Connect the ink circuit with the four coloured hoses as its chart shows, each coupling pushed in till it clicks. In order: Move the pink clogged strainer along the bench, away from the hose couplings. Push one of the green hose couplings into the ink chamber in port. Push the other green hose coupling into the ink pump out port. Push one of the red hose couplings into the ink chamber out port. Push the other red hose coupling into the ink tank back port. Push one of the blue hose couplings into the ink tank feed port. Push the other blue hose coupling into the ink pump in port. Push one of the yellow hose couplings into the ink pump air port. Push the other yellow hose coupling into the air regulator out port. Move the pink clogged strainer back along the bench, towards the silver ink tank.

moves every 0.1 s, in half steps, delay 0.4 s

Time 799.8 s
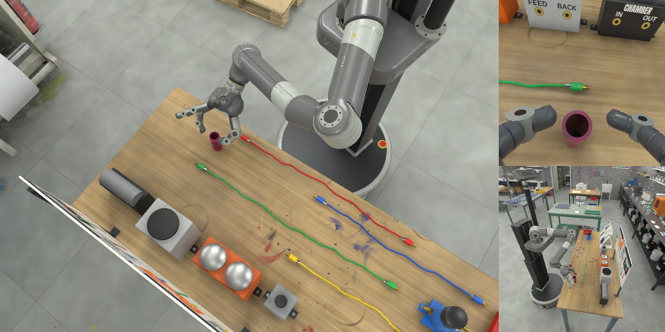C567 R445802403453564440418493557055t500460663i530624657m500538666r470625657e537729371

Re501500499
hold
Rt500502498m500496494
Rt500505494
Rm500496496
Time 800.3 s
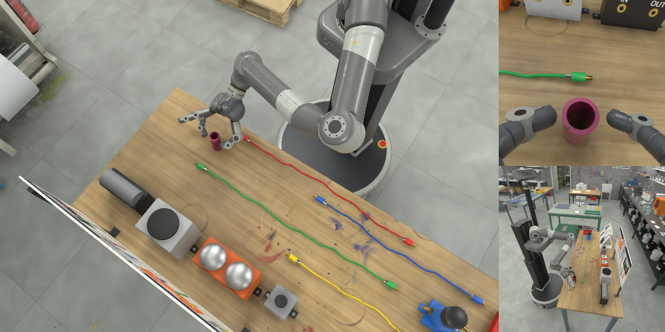C567 R445809403452564440418493557055t500460663i530624657m500538666r470625657e541741373

Rm500496498
Rt500501499
Rm500495500
Rt500502501m500495500
Rm500495500
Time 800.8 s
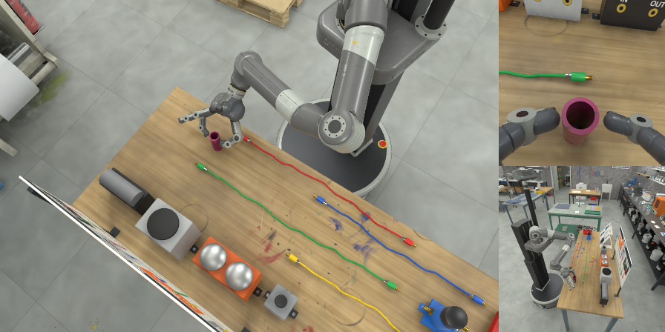C567 R445809403452564440418493557046t500465658i530624657m500534661r470625657e541741373

Rt500505500m500495500
Rt500506500m500495500
Rm500495500
Rt500501499m500498499
Rt500502498i500498502m500494497r500496504
